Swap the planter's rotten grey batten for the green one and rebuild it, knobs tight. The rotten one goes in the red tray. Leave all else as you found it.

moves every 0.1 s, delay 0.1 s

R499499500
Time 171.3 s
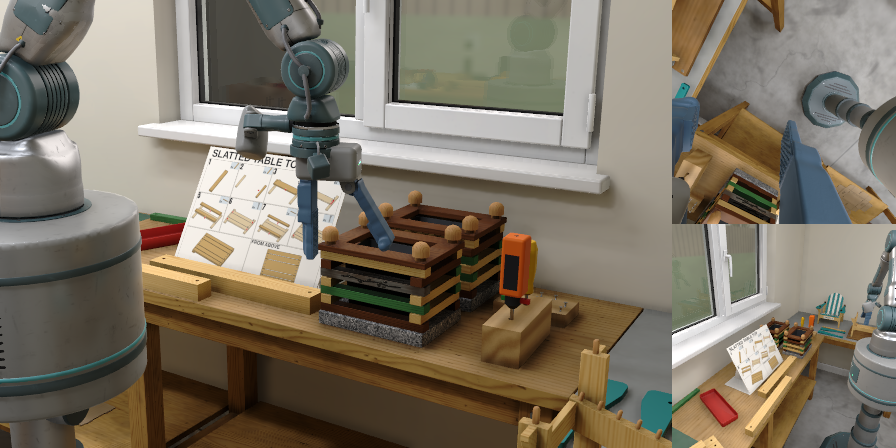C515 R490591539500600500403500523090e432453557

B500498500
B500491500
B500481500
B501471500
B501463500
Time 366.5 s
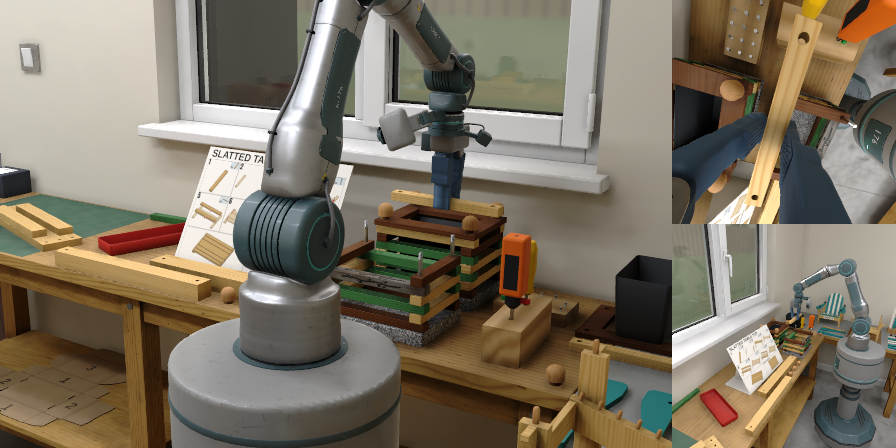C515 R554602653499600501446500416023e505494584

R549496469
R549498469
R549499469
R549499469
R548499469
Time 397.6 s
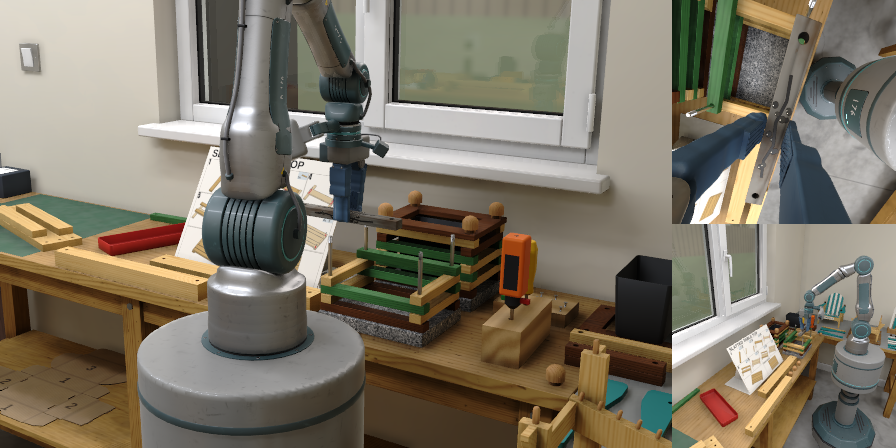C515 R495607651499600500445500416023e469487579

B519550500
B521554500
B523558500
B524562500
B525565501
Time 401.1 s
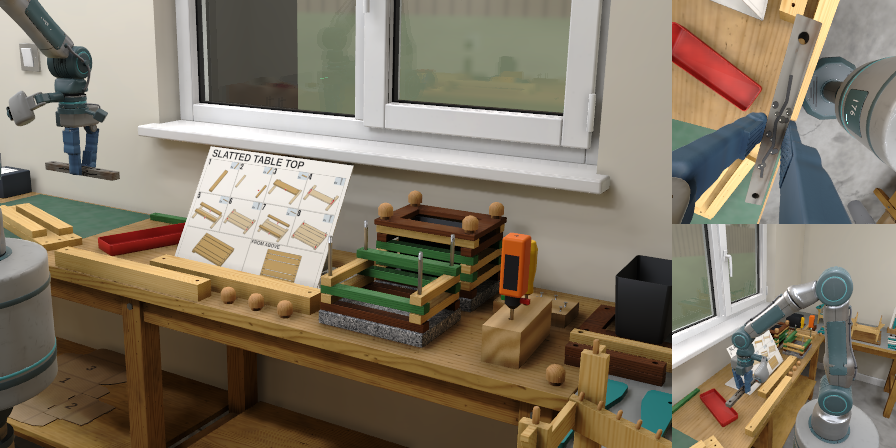C515 R346607752500600500446500416023e318487680

R506503509500513500500
R510509515500520500500
R512515518500524500500
R514518520501527499500
R514519520501527499500
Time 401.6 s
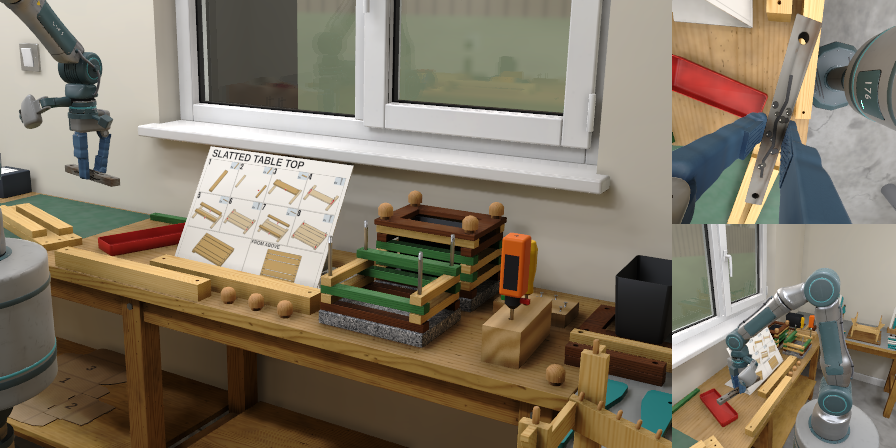C515 R352613759499600499420499440023e323490691

R514518519501527499500
R514518520501527500500
R514518520501527500500
R513519520500527499500
R513518520500527499500
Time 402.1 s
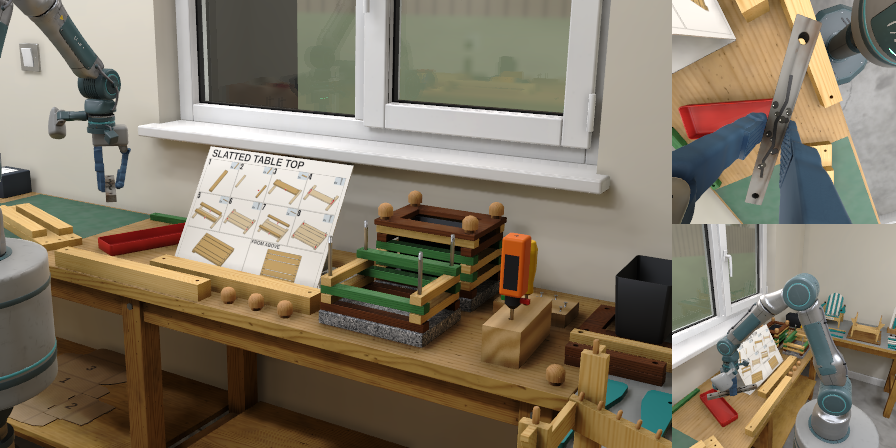C515 R359623770500600500401499484023e330496705

R513518520501527499500
R514518520501527500500
R514518519501527500500
R514518520501527499500
R513518520501526499500
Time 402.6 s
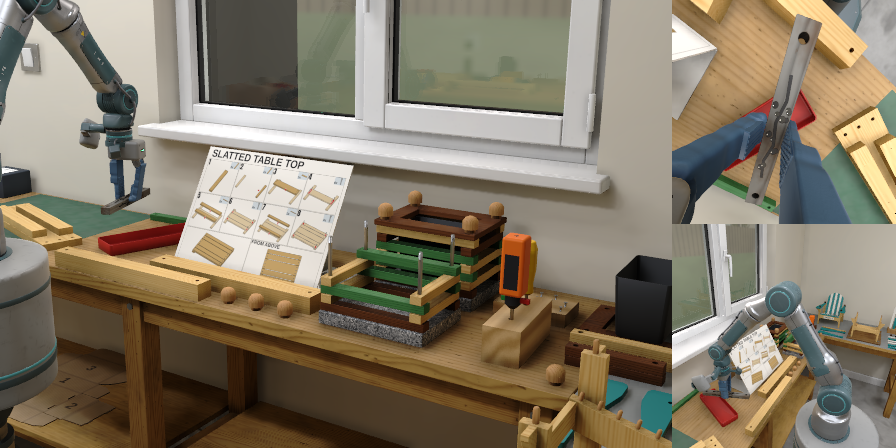C515 R368634781500600500407500536023e337504718

R513518520500526499500
R513518520500527499500
R513518520500527499500
R513518519501526499500
R511515516501522500500
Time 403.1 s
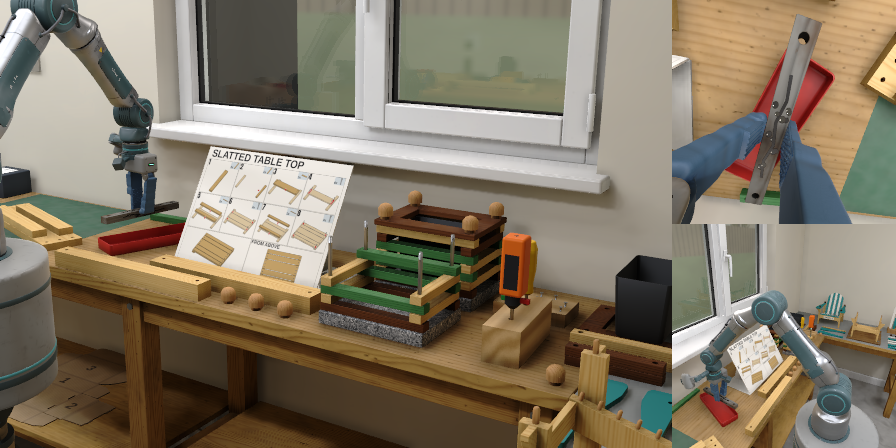C515 R375644792500600499433500575023e344514729

R508510512501517500500
R504504506501509499500
R501501501501503499500
R499499499
R499498499500500500500
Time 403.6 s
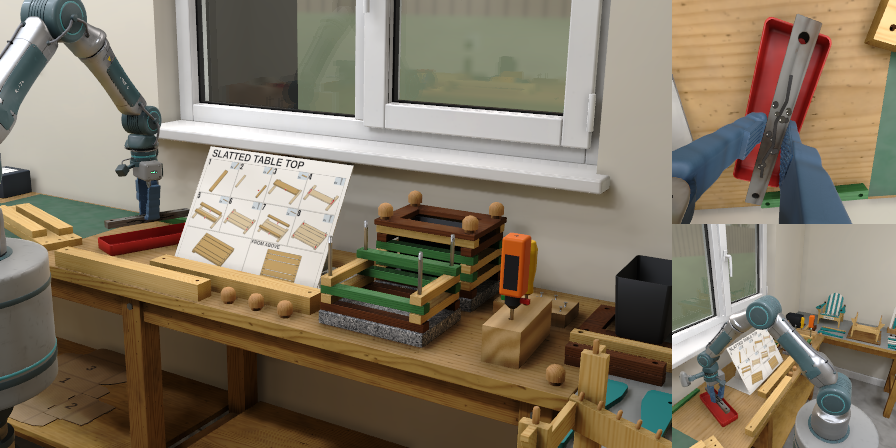C515 R376646794500600500442500582023e345517731

hold
R499500500
R500507502
R500515504
R500521505
R500522503501499501500
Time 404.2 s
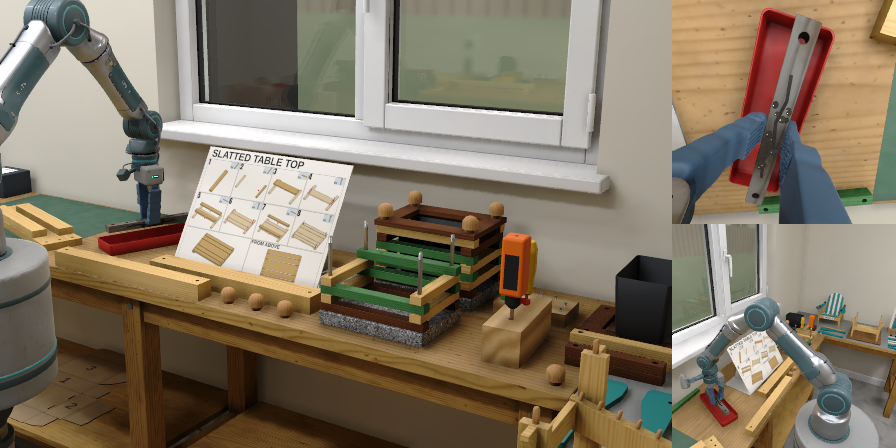C515 R377653796500600500442500582023e347521735

R500520501
R500517499501500500500
R499513499
R498510499
hold
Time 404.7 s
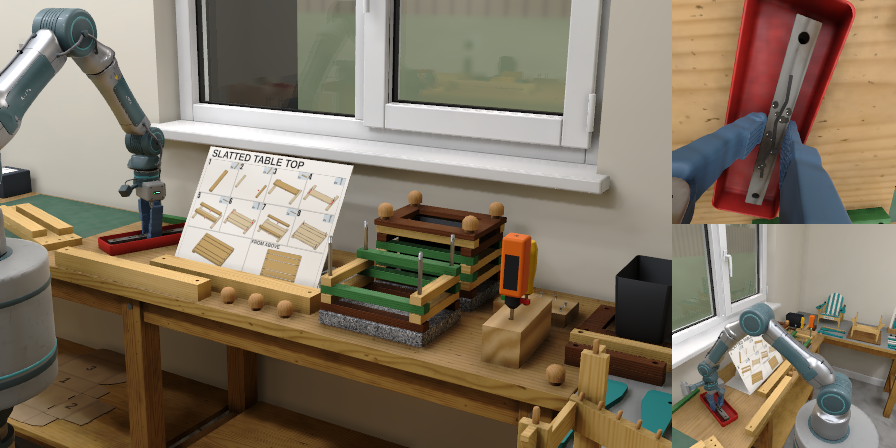C515 R377661796499600501442499582023e349526738

R499501499
hold
hold
R499502499500500500510
hold
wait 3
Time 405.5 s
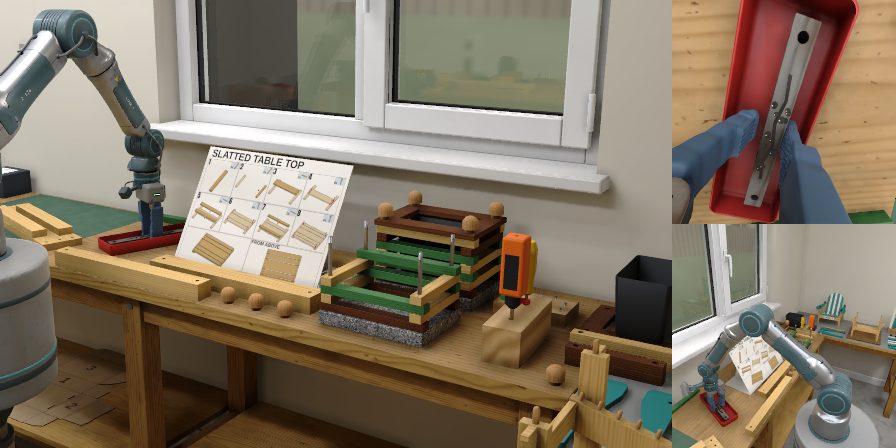C515 R377661796499600501442499582033e349526738

hold
R499497500
R498493501
R498483501
R499471500
R500465502500494500507
R501467507499484500500
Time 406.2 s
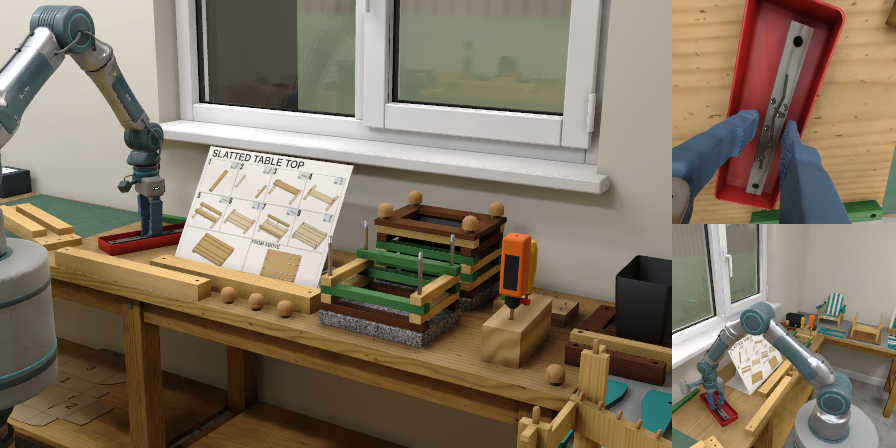C515 R376653797499600501442499581033e347521735

R503474514499473500517
R504482518499465500500
R504489520500461500508
R504493520500460499500
R504496520500460499506
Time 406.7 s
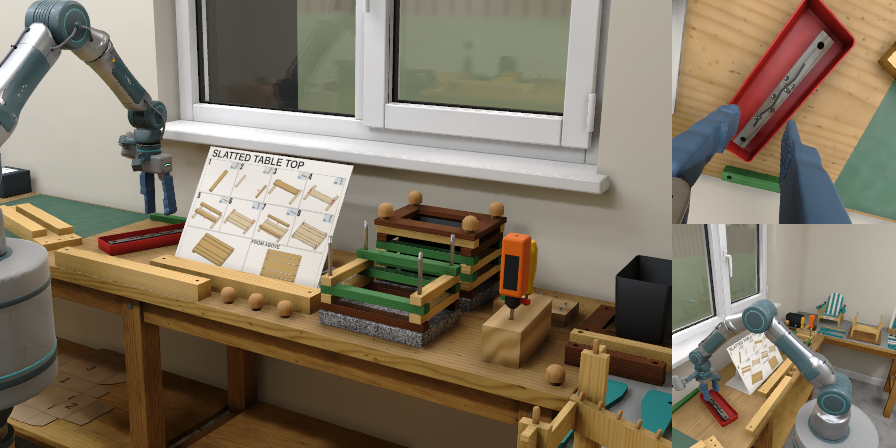C515 R379643806500600500405500533058e346522736

R504498520500460499500
R504499520500460500505
R505499520500461500500
R505503520501461499500
R505508520501460499500
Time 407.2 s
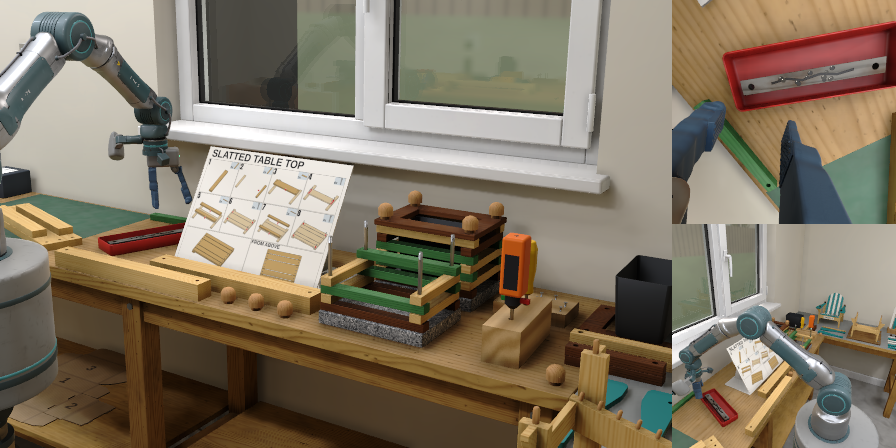C515 R382644817502600500407501464069e347530742

R504513520501460499500
R504514520501460500500
R503516517501467500500
R502519511501477499500
R500516505501488499500
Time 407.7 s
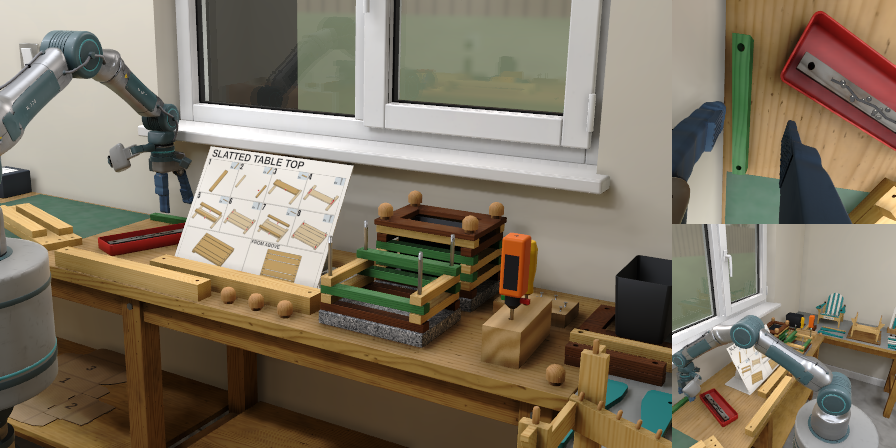C515 R384652826502600502444503417069e349541748

R499508501
R500500500500499500500
hold
hold
hold
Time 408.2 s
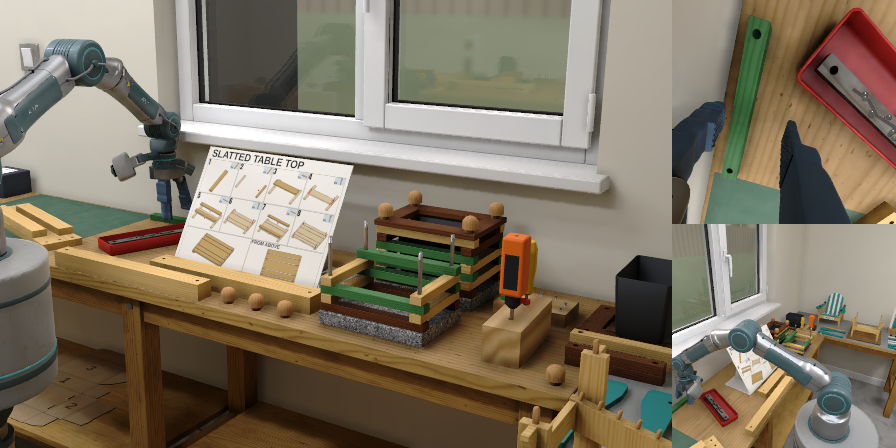C515 R384654826502600502448503414069e350542749

R499498499501500500510
hold
hold
hold
hold
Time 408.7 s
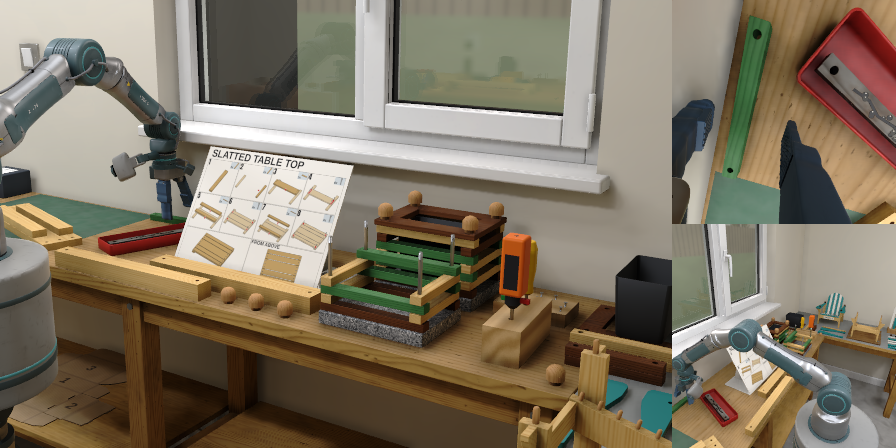C515 R384654826501600503448503414079e350542749

hold
R499504499
R499514498
R498521498
R499519498
R499511499
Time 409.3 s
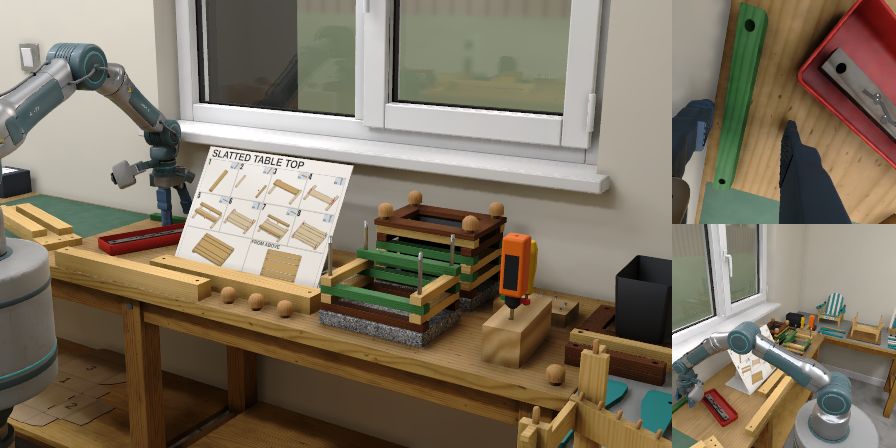C515 R384661826501600503448503414079e350546750

hold
hold
R498500494500498500500
R496499489500496500500
R497498483500493500500
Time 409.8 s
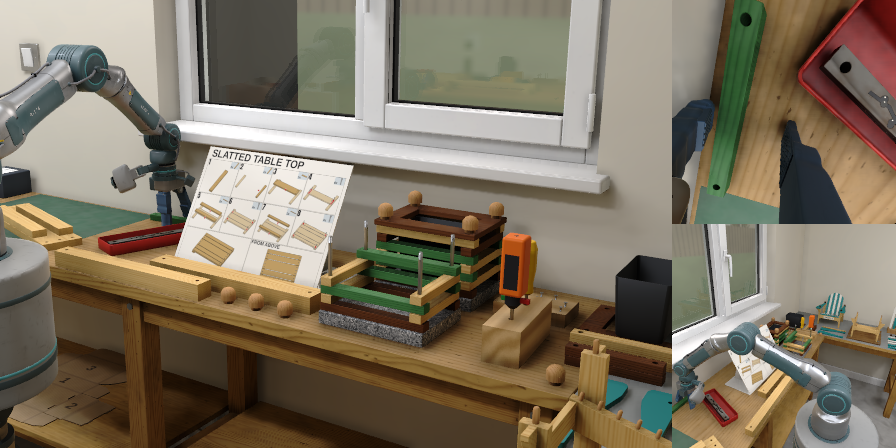C515 R384662824501600503451503413079e350544750

R499498481500491500500
R500500484499491500500
R502500493499494500500
R504500505
R506500512
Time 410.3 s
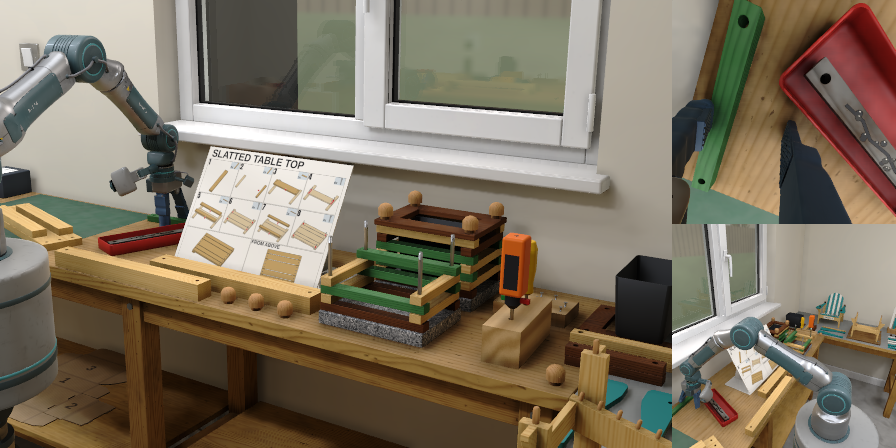C515 R384661820502600504461504408079e351541748

R505501514
R504500510
hold
R500498501500500500460
R499498500500500500460
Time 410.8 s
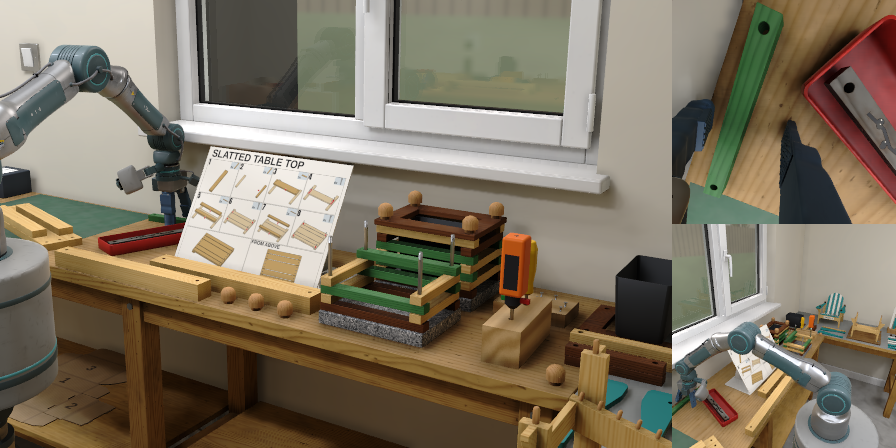C515 R386662825501600503461503408079e352546750

R499498500500500500460
R499499499500500500460
R499501497499500500473
hold
hold
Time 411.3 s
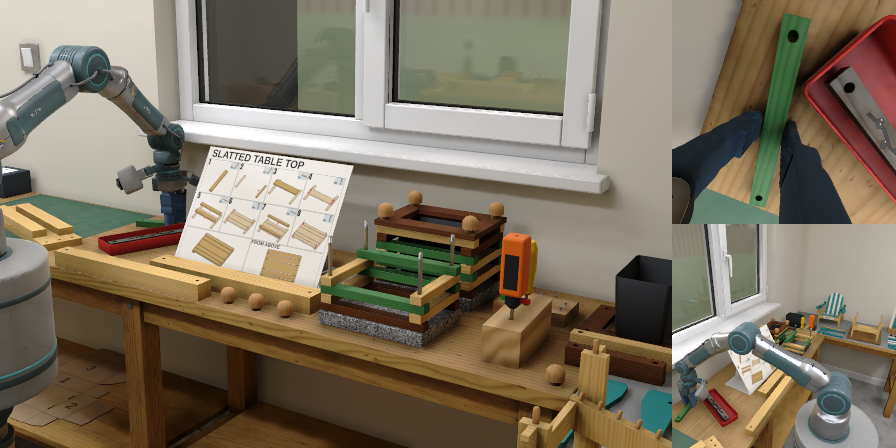C515 R386662825501600502461503408028e352546750

hold
R499499499501500500484
hold
R499499499500500500500
hold
hold
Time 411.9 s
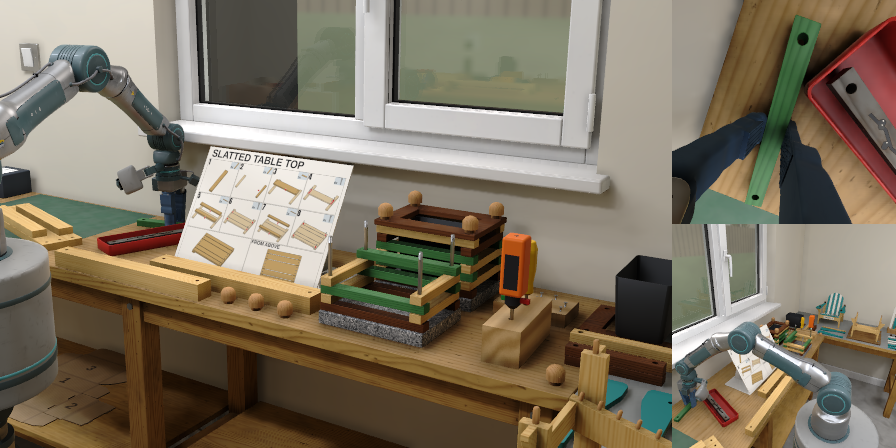C515 R386662825501600503461503408023e352546750

hold
R499491499
R499483499
R499475500
R498474497
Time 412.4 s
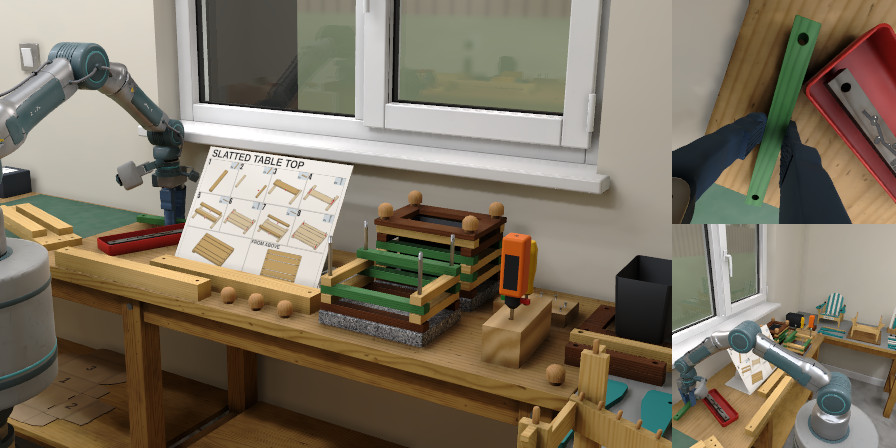C515 R386655825501600503461503408023e351543749

R491477484500501500500
R482480469499502500500
R477480461499503500500
R477478461499503500500
R479478462499503501500
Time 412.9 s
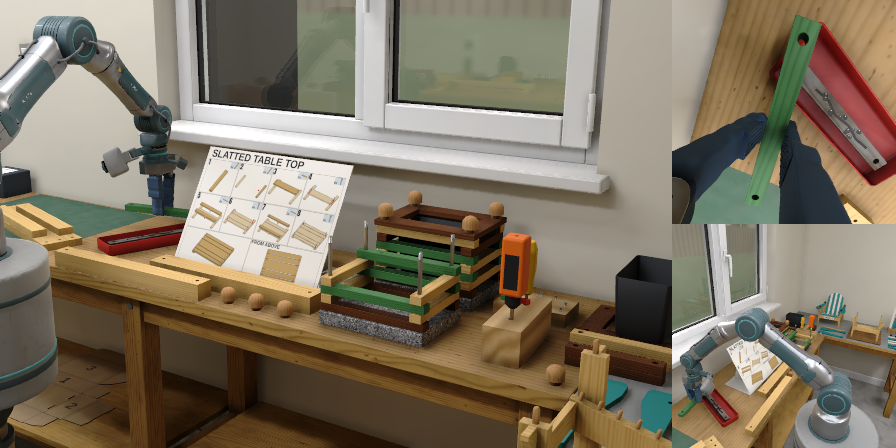C515 R378646811502600503458503409023e346525739

R480477463499503501500
R481475465499503501500
R481474465
R481474465499502500500
R481474465498503500500
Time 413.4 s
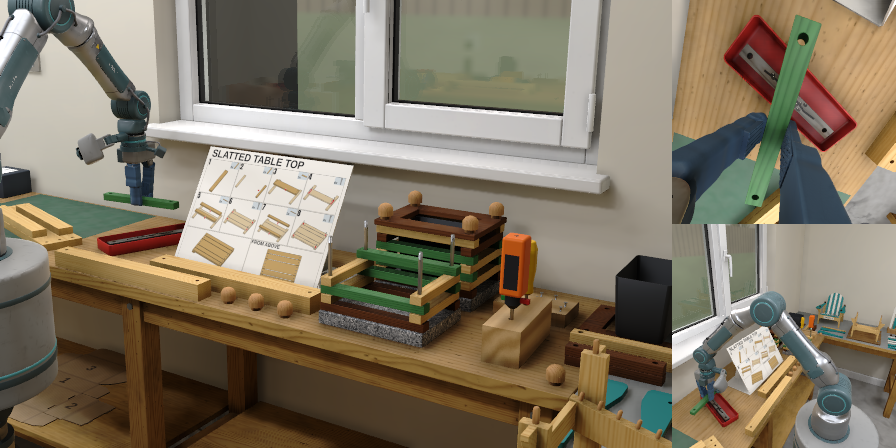C515 R369635793501600502454503411023e339509725

R481474466
R482474466499502501500
R482474465499502501500
R482473465499503501500
R481474465499503500500
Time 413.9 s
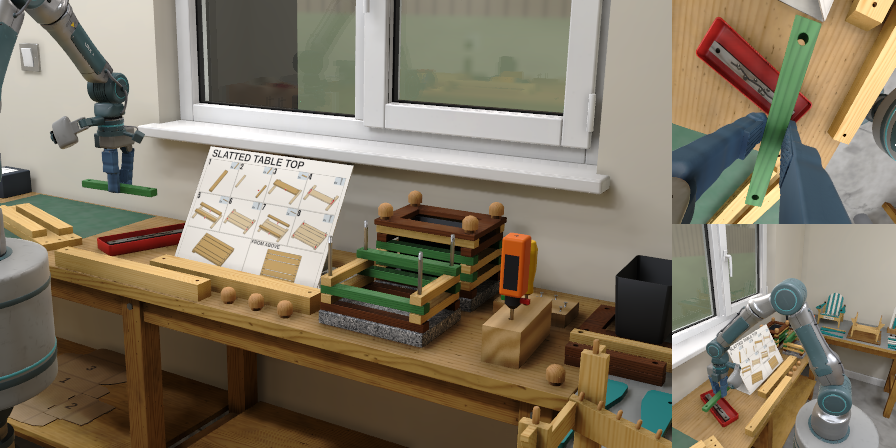C515 R358621774500600501449501414023e330497708

R482474465499503500500
R482474466
R482474467499502501500
R484478470499502501500
R487482475499502500500
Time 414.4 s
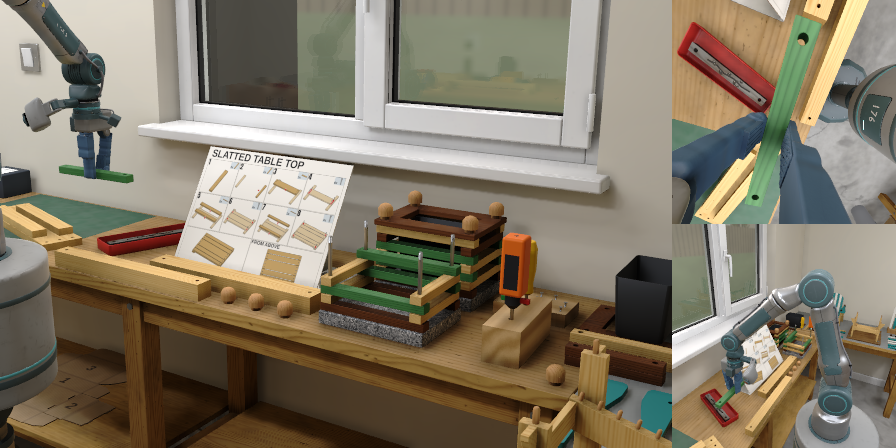C515 R349609758500600500446501416023e322489688

R493489486
R497495495
hold
hold
hold
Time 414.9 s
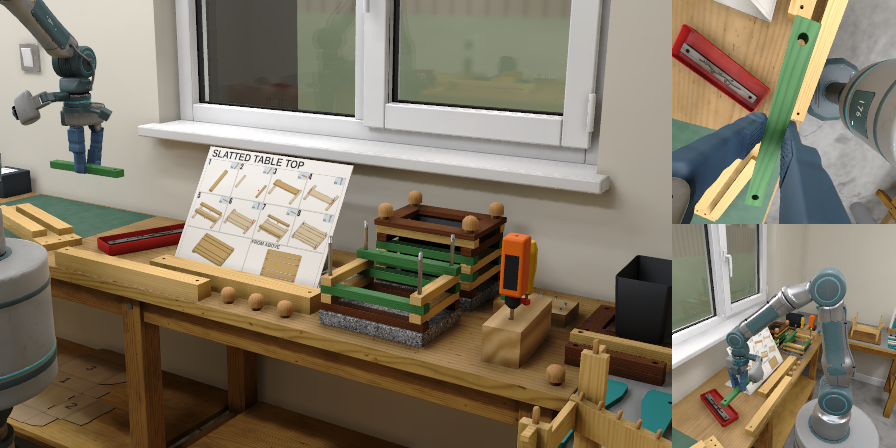C515 R348607756500600500446500416023e320488685

B499497500
B497493500
B494487500
B492481500
B490475500
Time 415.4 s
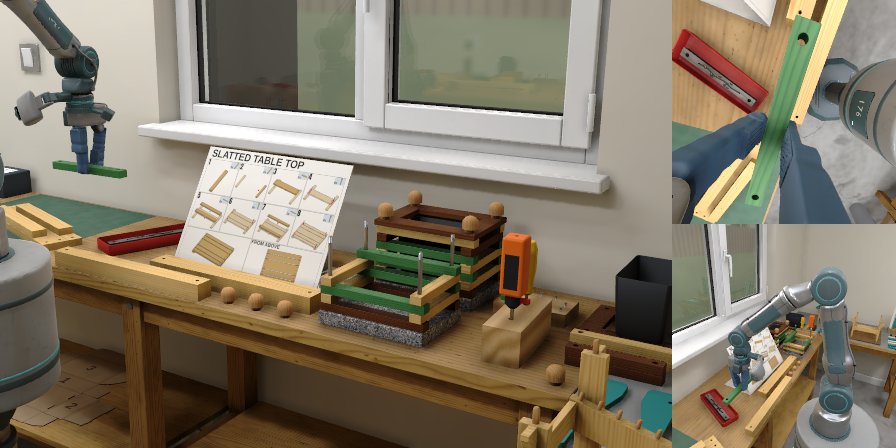C515 R352607753501600500446500416023e324488681

B488469499
B486464499
B483459499
B481455500
B480450499
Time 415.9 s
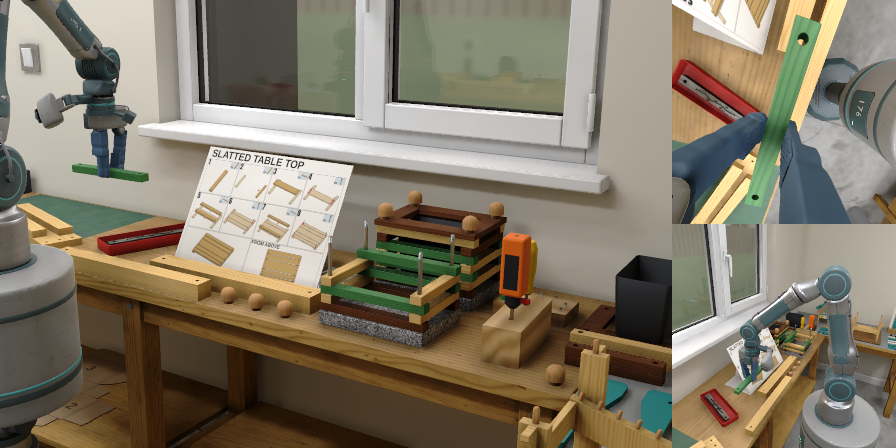C515 R369607742501600500445500416023e341488670

B478446499
B477442499
B475439499
B474436499
B472433499
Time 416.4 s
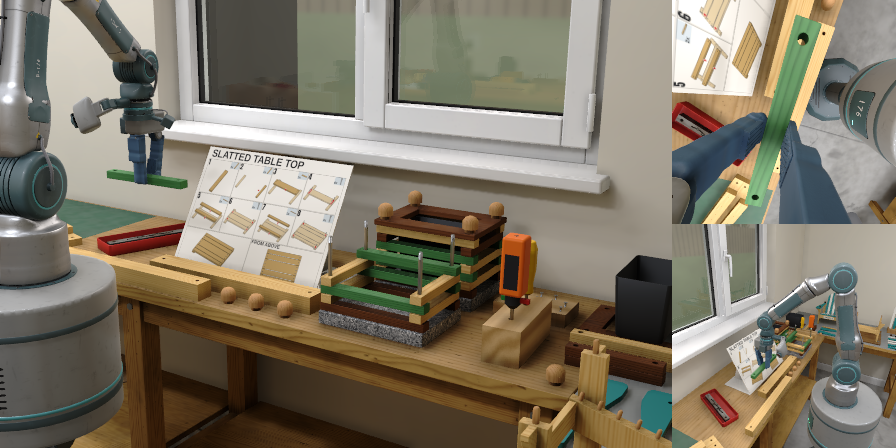C515 R395607723501600500445500416023e367488651

B472431499
B471429499
B471428499
B470427499
B470426499
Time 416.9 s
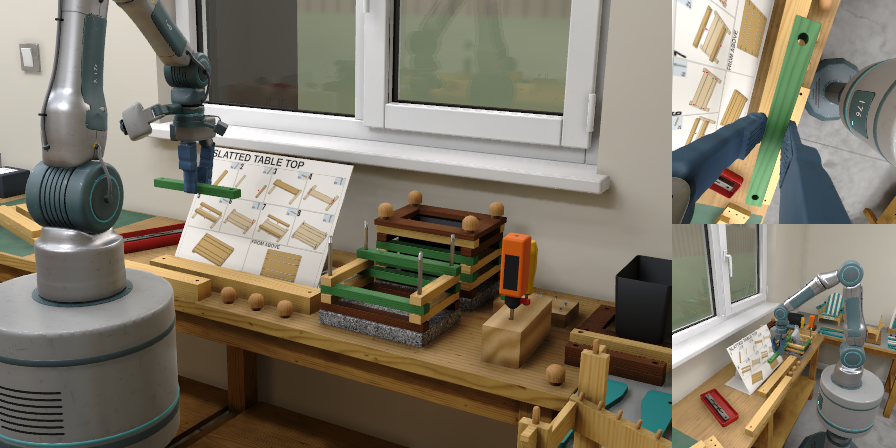C515 R431607698501600500445500417023e399488629

B470426499
B471427499
B471429499
B471430499
B472432499
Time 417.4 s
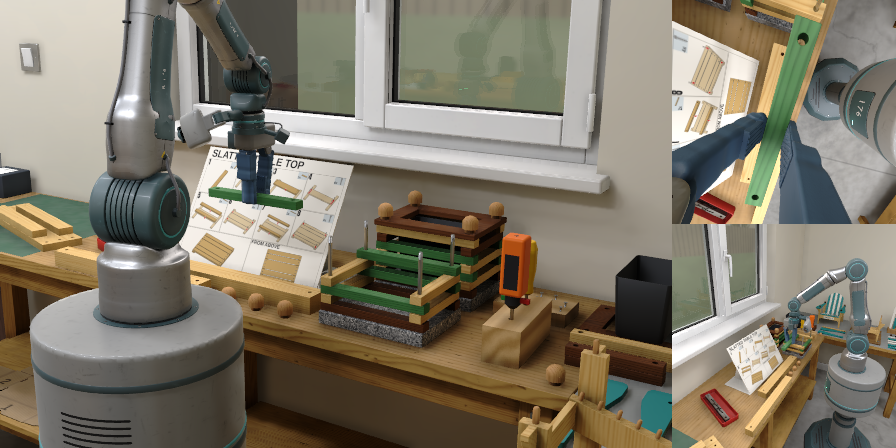C515 R464607675501600500444500417023e431488606

B473434499
B474437499
B475440499
B477444499
B479448499
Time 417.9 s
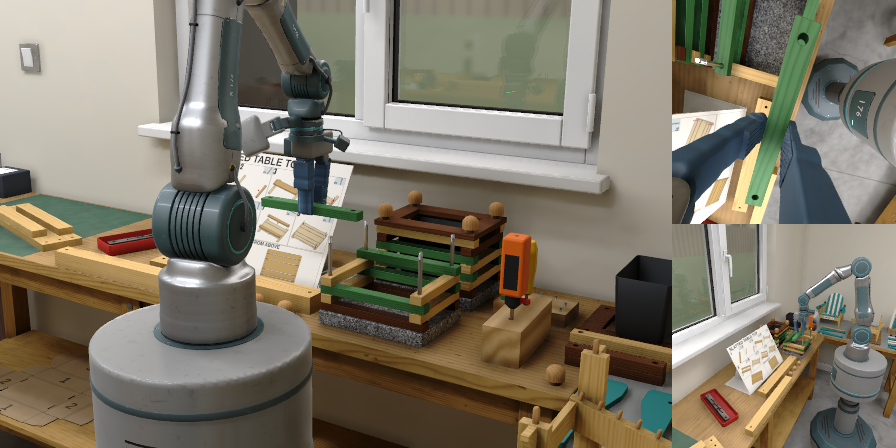C515 R489607657500600500444500417023e459488586

B481452499
B483457499
B485462500
B486467500
B488472500
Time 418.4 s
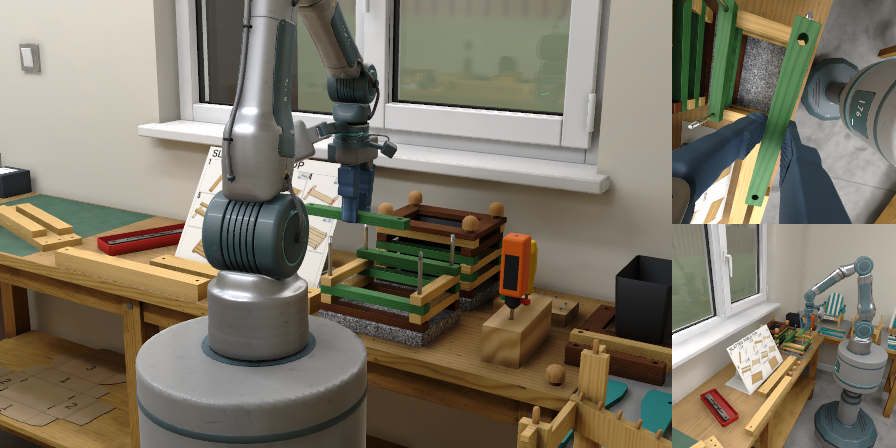C515 R509607643500600500444500417023e478488572

B491477499
B493483500
B495489500
hold
hold
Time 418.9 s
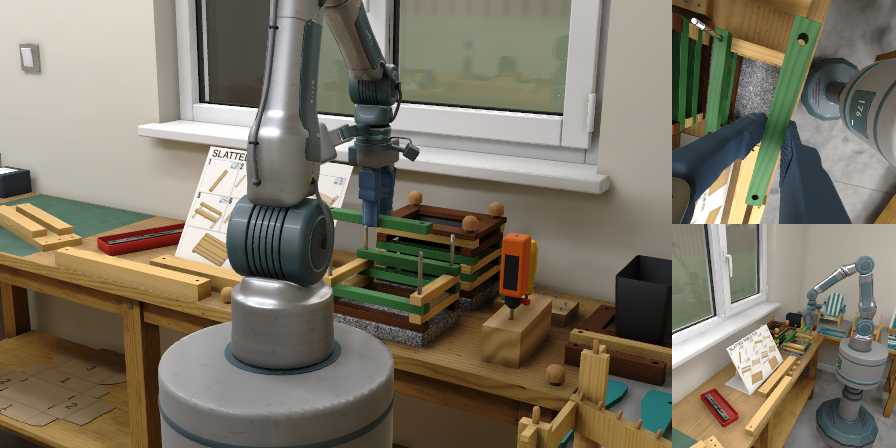C515 R514607638500600500444500417023e484488567

hold
R502505504
R505511509
R506516512500499501500
R506516511
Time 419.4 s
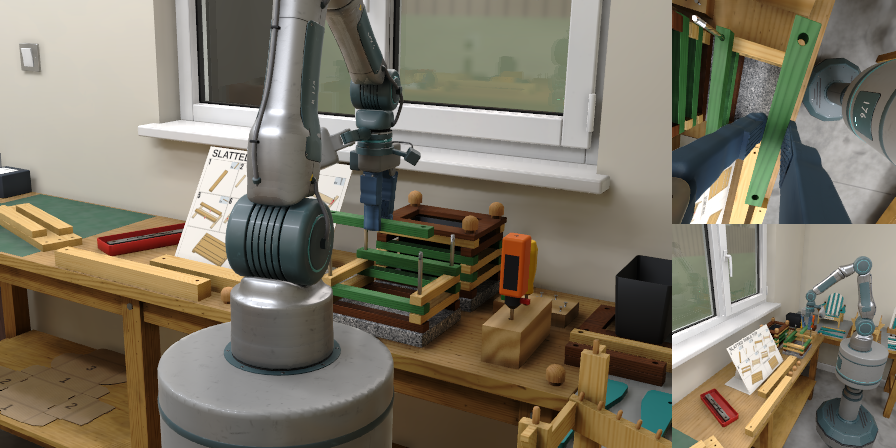C515 R516613642500600499445499417023e487489573

R503511506
hold
hold
hold
hold
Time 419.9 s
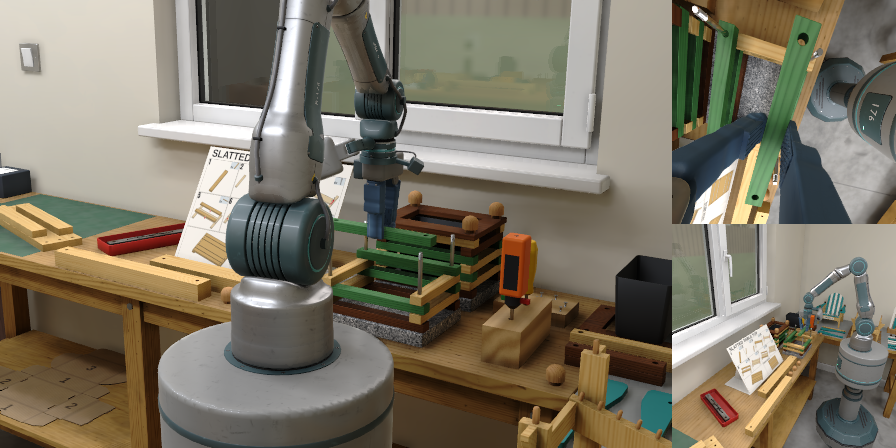C515 R517615644500600500445500417023e488490576

hold
R500499499
R501498499
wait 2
R499499499
hold
R497499496
R494499490
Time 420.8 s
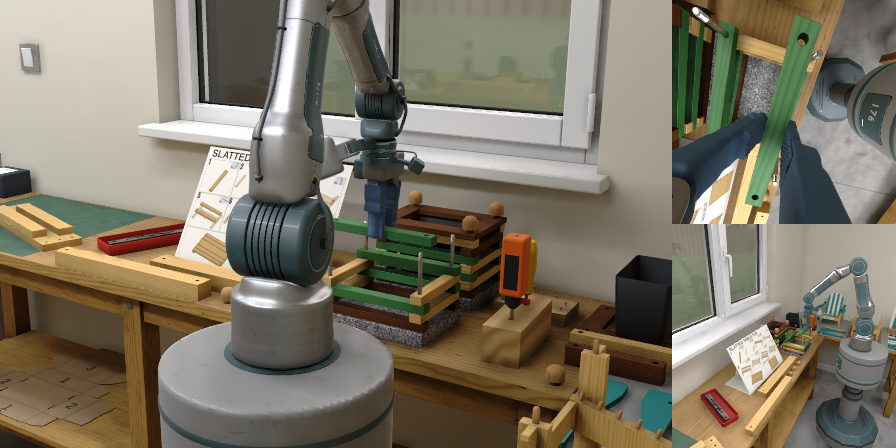C515 R517615643500600500445500417023e488490576

R492500486499499500500
R493500486
R495501491
R497501495
R498502497
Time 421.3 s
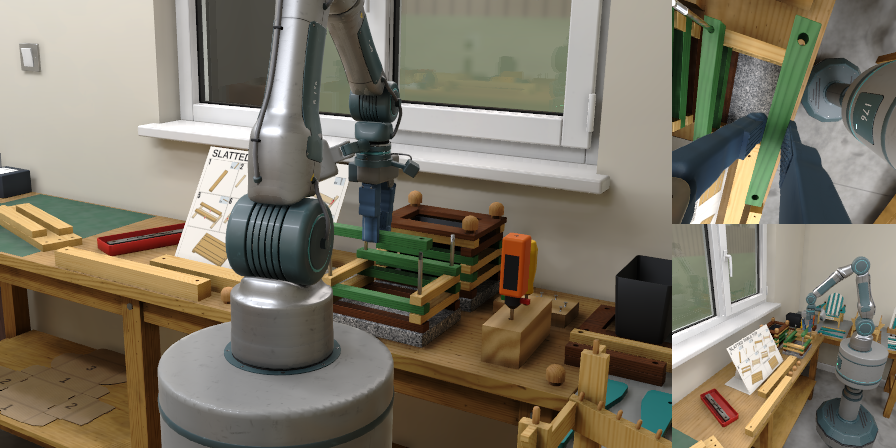C515 R514615638500600499445499416023e487489573

R499502498
R499503499
R500503499
R500503499
hold
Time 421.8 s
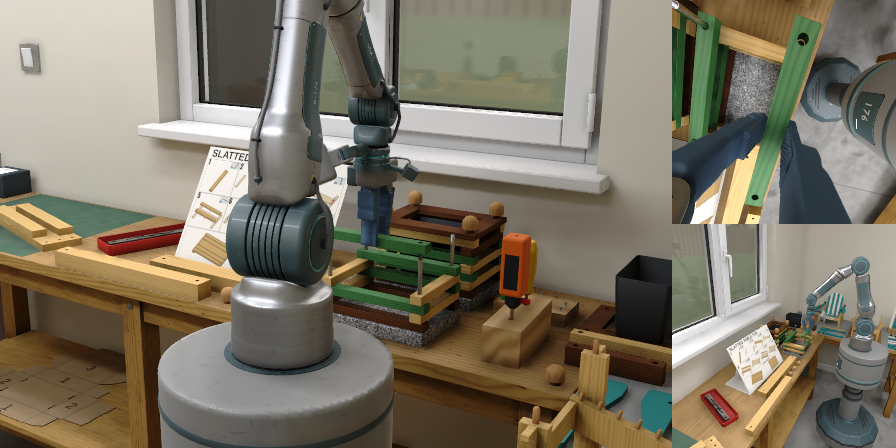C515 R514617638500600499445499416023e487489574

hold
R499499499
hold
R499501499
R500504499
R500507499
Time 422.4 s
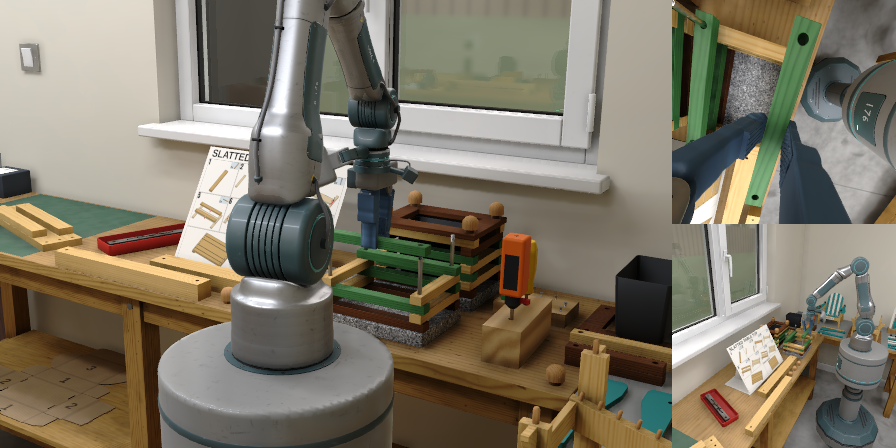C515 R514618638500600499445499416023e487490574

R500508500
R499506500
R499502499
hold
hold
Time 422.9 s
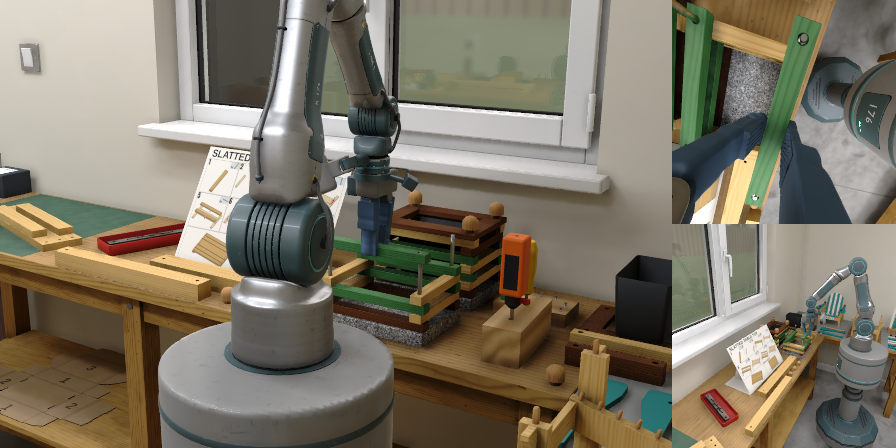C515 R514621638500600499445499416023e488490576

hold
R500508500
R500517500
R499523499
R499522499501501499500
R499521499
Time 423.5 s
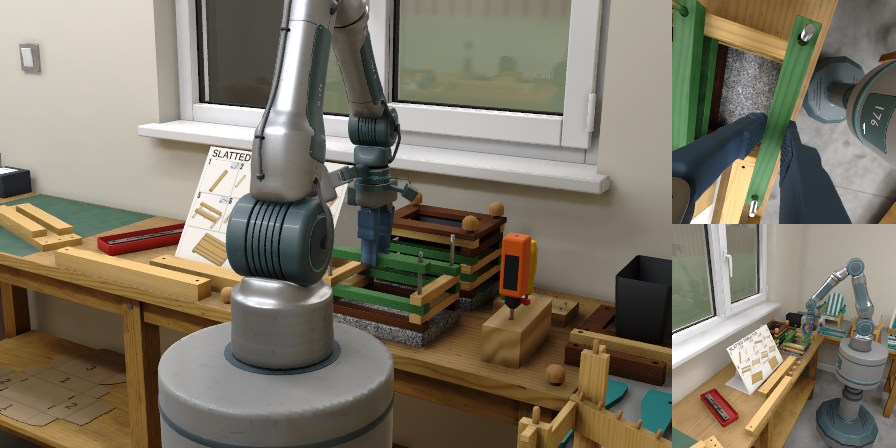C515 R514629638500600499445499416023e490493582

R499518499
R499514499
R499511499
hold
R499501499
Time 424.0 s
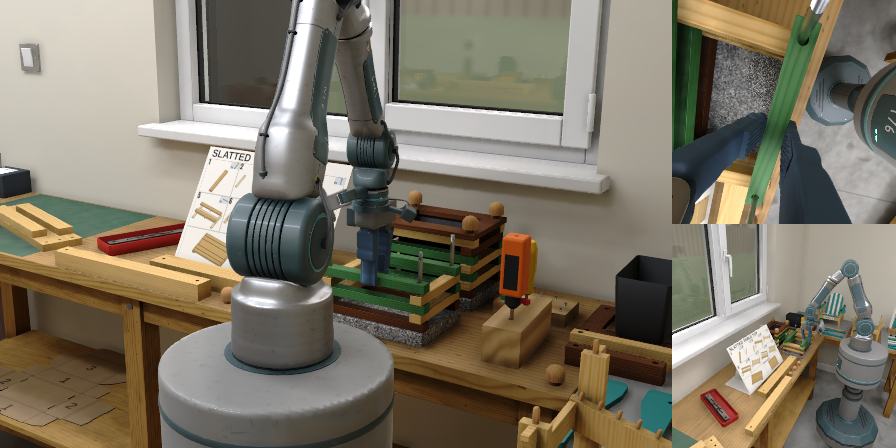C515 R514637638500600499445500417023e493495588

hold
hold
R500500499499500500510
hold
hold
hold
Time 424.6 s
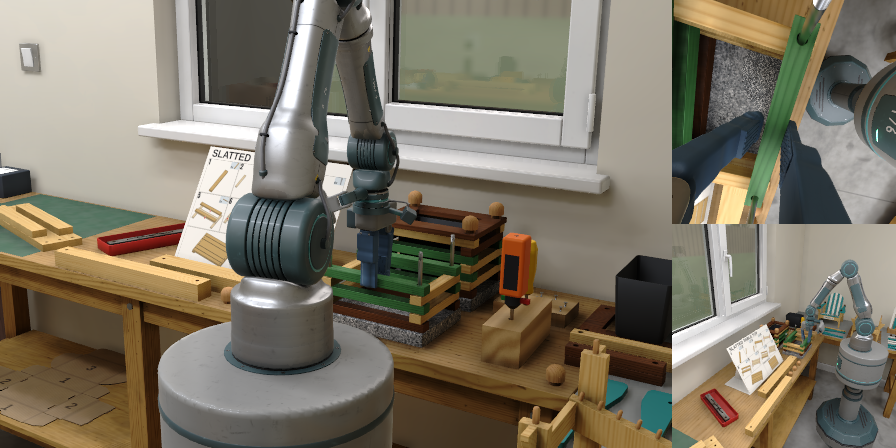C515 R514637638500600499445499417033e493495588

R499497499
R498493498
R498484497
R499472497
R500461499
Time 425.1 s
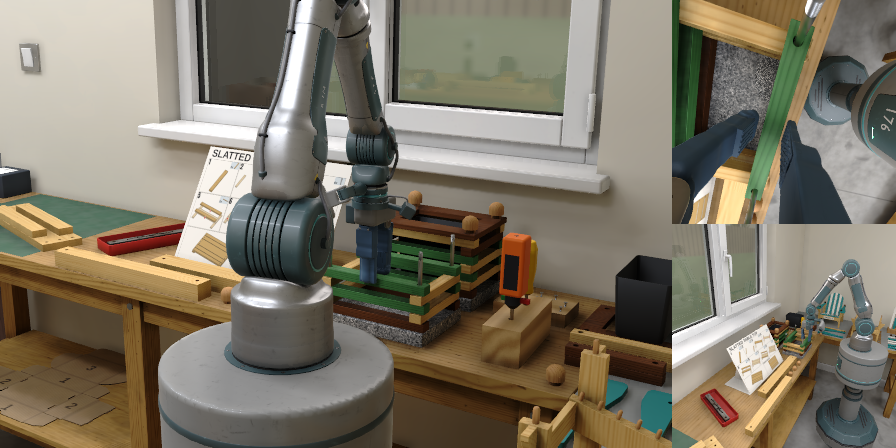C515 R513631638500600499445499417033e491493583

R500455500
R503453499
R509454496
R522461490
R538472483
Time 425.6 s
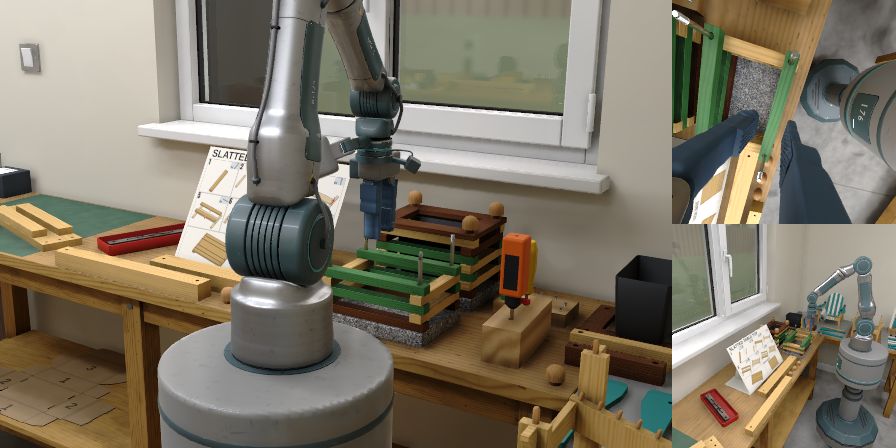C515 R517609636500600499445499417033e485488567

R549480479500500500500
R553483478
R553483477
R553483477
R553484477500500499500
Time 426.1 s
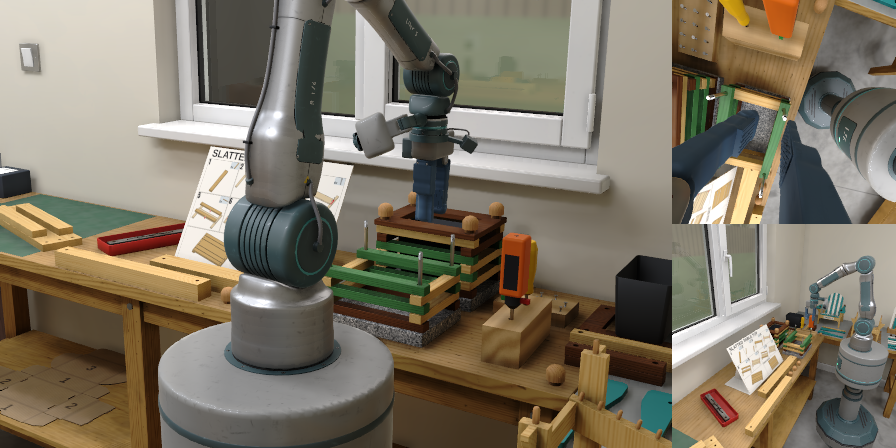C515 R543600625499600500445499417033e489488563

R553485477
R554487477
R554491477
R555495477
R555499476500500499500
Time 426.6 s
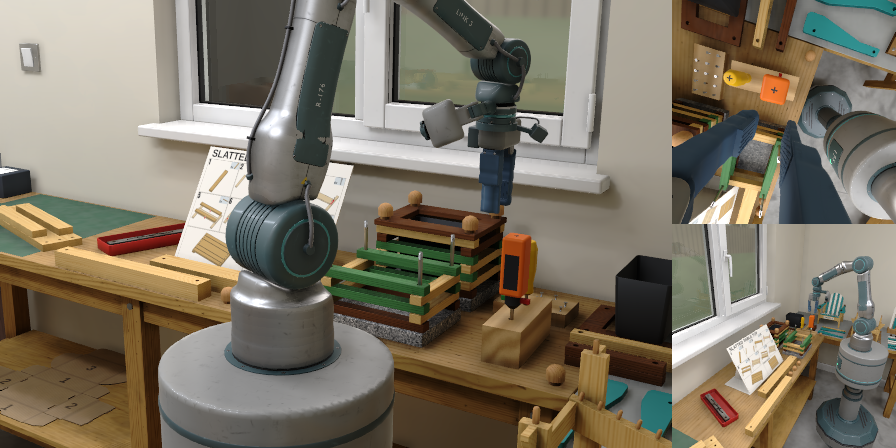C515 R570594613499600500445500416033e500490564

R553506477
R550516478
R544529481
R537541484
R531548486
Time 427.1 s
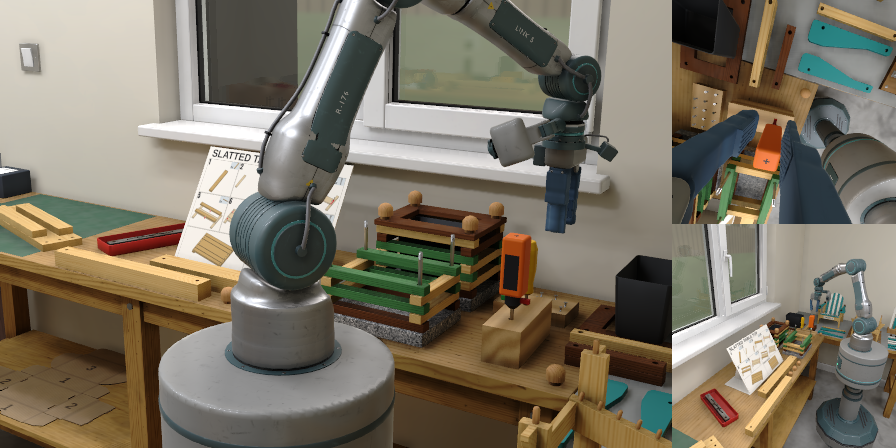C515 R594605603499600500445500417033e518496567

R528551487
R528551488
R528552488
R527552488
R527551487
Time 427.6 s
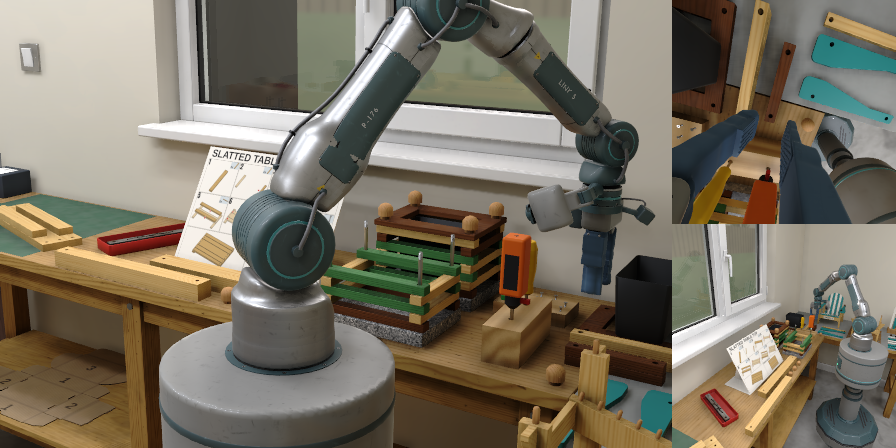C515 R610633596499600500445500417033e538509570

R522547489
R515540493
R506527497
R502512499
hold
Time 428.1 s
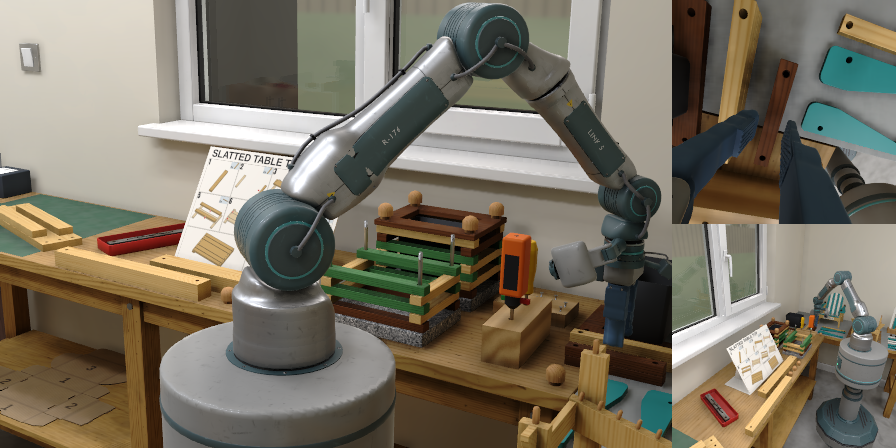C515 R616648593500600500445500417033e549519571

R499499499
hold
hold
R499510500
R500521501
R500525502
